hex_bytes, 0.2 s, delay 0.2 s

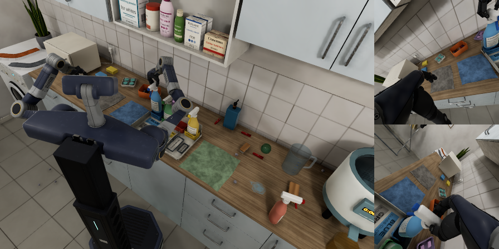R -153 901 1290, 11 99 12, -81 2 58, 19, tips 15 28 125, 24 62 125, 6 62 125, -10 43 56, -22 42 51. L -579 856 1183, 0 100 0, -26 0 -96, 96, tips 15 12 123, 24 -105 124, 6 -106 125, -10 -40 66, -21 -38 60. Base. Camera 1197, 5 70 72, 100 -7 0

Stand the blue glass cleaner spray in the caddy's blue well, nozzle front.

7F57FF80A7FC8027F7F5B8008008008008008008008008008008008008008008008008057FE800800800000800800800800800800800800800800800800800800800800800800
